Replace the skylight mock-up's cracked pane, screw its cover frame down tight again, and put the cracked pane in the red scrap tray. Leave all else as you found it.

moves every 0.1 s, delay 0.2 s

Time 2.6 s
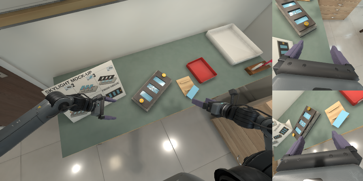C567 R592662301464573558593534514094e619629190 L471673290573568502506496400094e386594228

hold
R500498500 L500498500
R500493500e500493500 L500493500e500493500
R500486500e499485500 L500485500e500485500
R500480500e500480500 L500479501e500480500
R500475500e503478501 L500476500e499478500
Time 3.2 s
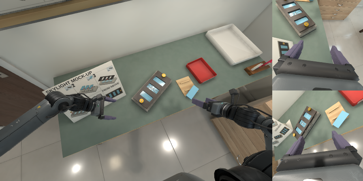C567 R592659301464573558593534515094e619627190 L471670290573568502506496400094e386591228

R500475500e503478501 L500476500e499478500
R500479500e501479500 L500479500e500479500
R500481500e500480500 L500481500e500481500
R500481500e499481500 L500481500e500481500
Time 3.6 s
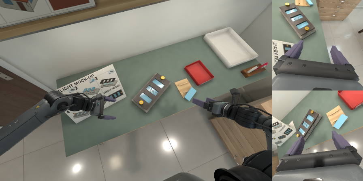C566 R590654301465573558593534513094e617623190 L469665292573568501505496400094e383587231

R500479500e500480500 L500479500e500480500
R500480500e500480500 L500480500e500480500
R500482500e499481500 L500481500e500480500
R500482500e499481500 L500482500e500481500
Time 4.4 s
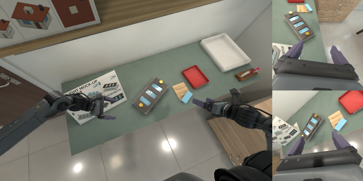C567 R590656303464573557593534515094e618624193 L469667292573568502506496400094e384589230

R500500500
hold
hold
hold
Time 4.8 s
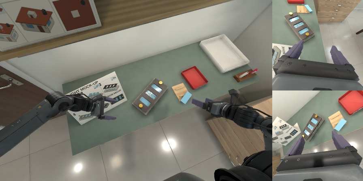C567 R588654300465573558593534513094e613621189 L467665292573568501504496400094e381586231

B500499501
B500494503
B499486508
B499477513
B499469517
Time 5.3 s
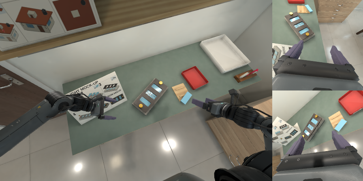C567 R593656303464573558593534514094e620623193 L471666293573569502506496400094e387588231

B499462520
B499455524
B499450528
B499445531
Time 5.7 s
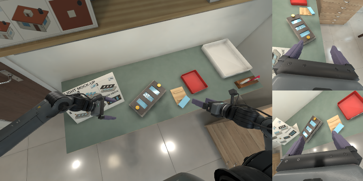C567 R589657307463573557593534516094e619624197 L468667294573568503508496400094e386589230

B499440533
B499436535
B499434537
B499432538
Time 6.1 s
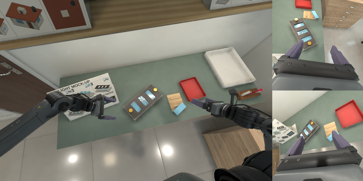C567 R595658307462573556592534517094e625625197 L474669292573568504509496400094e392590227

B499432538
B499432537
L500500500 B499434536
B499436535
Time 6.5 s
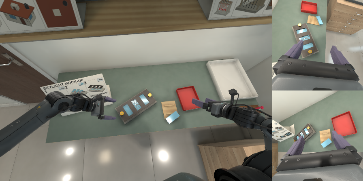C567 R599656307462573556592534518094e630623198 L478667292573568505510496401094e396588226

B499439534
B499444531
B499450528
B499455525
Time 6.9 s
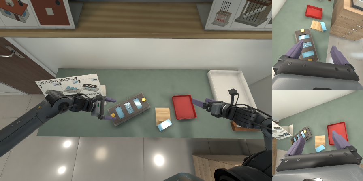C567 R595658308463573557592534517094e624625198 L474669294573568504508496400094e391590229

B499462521
B499469517
B499477513
B500484509
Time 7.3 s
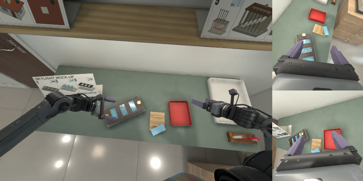C567 R594659303463573557593534516094e622627192 L473670290573568503507496400094e389592227

B500492504
hold
hold
hold
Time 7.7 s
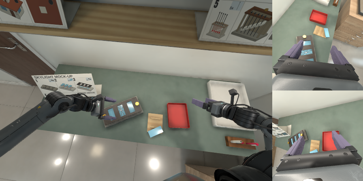C566 R590657303464573558593534514094e616625192 L469668293573568502506496400094e384590230

hold
hold
hold
L494510500500500505495
L488520501500501510487
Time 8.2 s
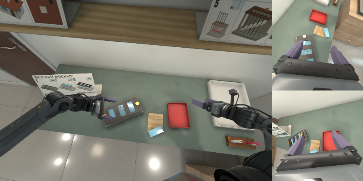C566 R590657303464573558593534514094e616625192 L469668293573568502506496400094e384589230

L483529501501501514500
L478537501501501518480
L476540500500502520500
L475540501501502520491
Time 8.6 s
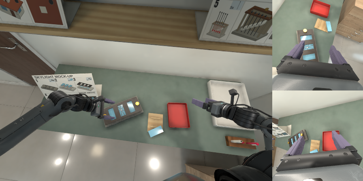C566 R590657303464573558593534514094e616625192 L463679293560580502505498400074e387589234

L475539501501502520500
L475539500500502520493
L476537501500502520500
L477535501500502519495
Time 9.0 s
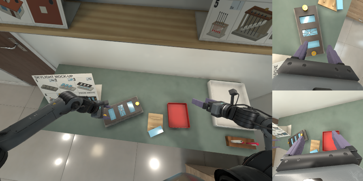C566 R590657303464573558593534514094e616625192 L451697293534594501502500400058e394592242

L481529501500501516500
L485522501500501512500
L489515501500501509500
L493510500500500506500
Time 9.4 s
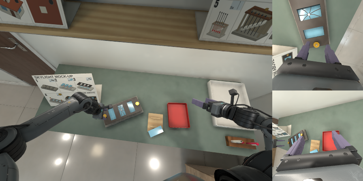C566 R590657303464573558593534514094e616625192 L442711294508600500500500400052e403596248

L497506500500500503500
L498503500500500502497
L499501500
hold
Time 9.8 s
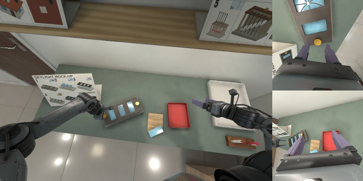C566 R590657303464573558593534514094e616625192 L439715294501600500499500400052e405597249

hold
hold
hold
hold
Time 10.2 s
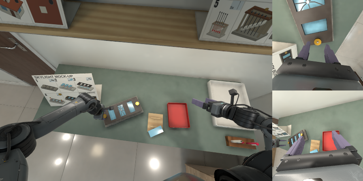C566 R590657303464573558593534514094e616625192 L439715294500600500499500400049e405597249

R498501501499501501500
R495502502499502503500
R492504503498503505500
R488506503496504508500
R485507505495505510500
R481509506494506511500
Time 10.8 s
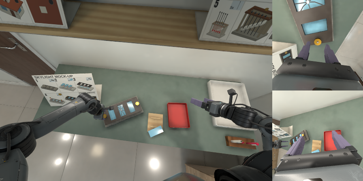C566 R587659304462573557591540510094e616626194 L439715294500600500499500400049e405597249

R477509507492507513500
R473510507491508515500
R469511507490508516500
R465512507488509517500
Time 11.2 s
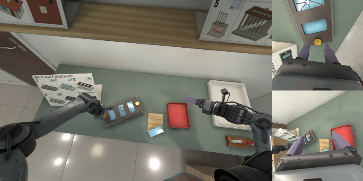C566 R578663307454571554582557496094e613631199 L439715294500600500499500400049e405597249

R462511508485509518500
R458511507483509518500e493512522
R454510507482509518500e492511523
R450510505480509518500e489512524
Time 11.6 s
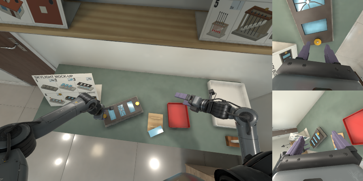C566 R562668310442567547562573472094e609637208 L439715294500600500499500400049e405597249

R448509503478509518500e487513526
R446508502477508517500e487512527
R444507499475507515500e486510529
R443506497474507513500e486508530
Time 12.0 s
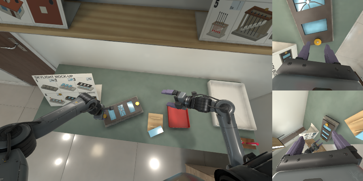C566 R539673312429562535535573441094e603643219 L439715294500600500499500400049e405598249

R443506494472507511500e485507531
R444506491471507508500e484506533
R446506488471506506500e484504533
R449507486470506503500e484502534
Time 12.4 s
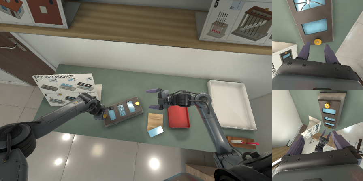C566 R513675310421558518515546413094e596646233 L439715294500600500499500400049e405597249

R452508484470506500500e484500534
R456509482471507497500e484498533
R461511481472507494500e484496533
R467513481474508491500e484494533
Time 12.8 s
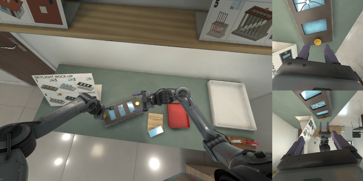C566 R490679304420560499504503400094e589646248 L439715294500600500499500400049e405597249

R473515483475509488500e485493532
R479517484477510486500e485491532
R485519486479511484500e485489530
R491521489482512483500e486488529
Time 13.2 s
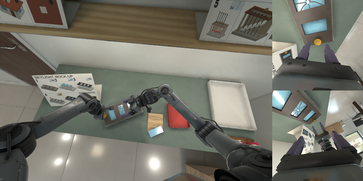C566 R476686296429568483488464407094e582643263 L439715294500600500499500400049e405597249

R496522493484513482500e487487528
R502522497487515481500e488486527
R507522502490516481500e489485525
R511522506492517481500e489485523
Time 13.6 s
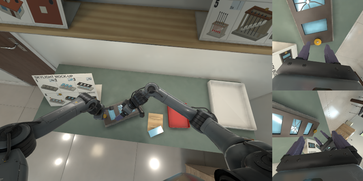C566 R473695291444579476459448425094e576637275 L439715294500600500499500400049e405597249

R514521510494518481500e489484522
R517520513496518482500e490484521
R520518517498518483500e492484519
R521516519500518484500e492485517
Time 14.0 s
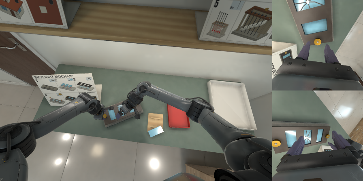C566 R478705295463590479427458446094e571630285 L439715294500600500499500400049e405597249

R521513521501517486500e493485515
R522511522502516487500e494486514
R522509522503515488500e495487512
R520507521504514490500e496488511
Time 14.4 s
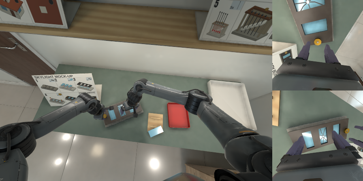C566 R488712303480597486408477469094e568623292 L439715294500600500499500400049e405597249

R518504520504513492500e496489509
R517503519504512493500e497490508
R515503516503510494500e496492507
R512502514503508495500e497494505
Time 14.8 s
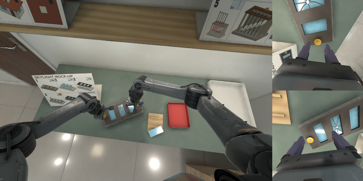C566 R496714313493600495401492489094e567618296 L439715294500600500499500400049e405597249

R509500510503506496500e498495504
R506500507502504497500e498496503
R503500504
R501500501
